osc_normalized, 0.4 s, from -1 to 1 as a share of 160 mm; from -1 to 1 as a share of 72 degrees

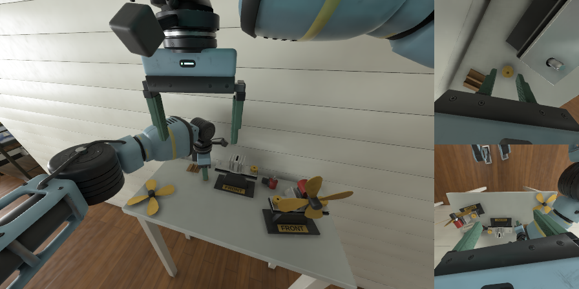R 428 56 1162, 0 0 -100, 0 100 0, 110. L 658 93 840, 1 -1 -100, -98 -19 0, 42. Base. Head 4 34. Camera 218 7 1284, 83 6 -56, 8 -100 0

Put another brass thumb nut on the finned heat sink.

[0.000, 0.000, 0.000, 0.000, 0.000, 0.000, -1.00, -0.006, -0.001, -0.051, 0.000, 0.000, 0.000, 0.23, 0.000, 0.000, 0.000, 0.000, 0.000]
